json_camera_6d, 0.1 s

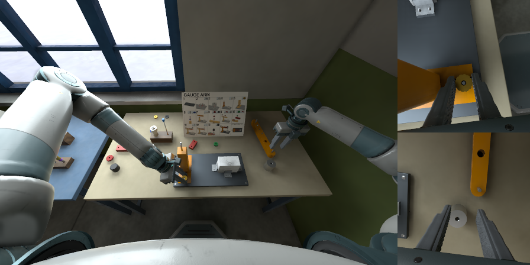R 420 74 711, 0 64 77, 100 -2 1, 46. L -77 243 706, 43 57 70, 3 76 -64, 30. Base. Head 0 50. Camera 735, 0 -64 -77
{"right": {"position": [0.420, 0.074, 0.711], "rotation": [-0.018, -0.766, 0.643, 1.000, -0.016, 0.009], "gripper": 0.046}, "left": {"position": [-0.077, 0.243, 0.706], "rotation": [0.904, -0.296, -0.307, 0.032, 0.765, -0.643], "gripper": 0.030}, "base": [0.000, 0.000, 0.000], "head": [0.001, 0.871]}

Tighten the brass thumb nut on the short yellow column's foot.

{"right": {"position": [0.420, 0.074, 0.711], "rotation": [-0.018, -0.766, 0.642, 1.000, -0.017, 0.008], "gripper": 0.046}, "left": {"position": [-0.077, 0.242, 0.705], "rotation": [0.904, -0.287, -0.317, 0.020, 0.769, -0.639], "gripper": 0.027}, "base": [0.000, 0.000, 0.000], "head": [0.000, 0.871]}
